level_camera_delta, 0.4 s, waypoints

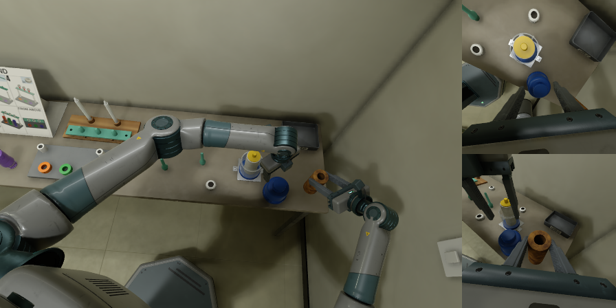R 375 890 346, -34 65 68, 89 0 45, 54. L 219 905 373, 12 99 4, 82 -12 56, 76. Base. Camera 1076, 5 90 44, 100 -6 0

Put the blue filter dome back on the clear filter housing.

R500500500500500500490 L524502474493449514500 B500500500
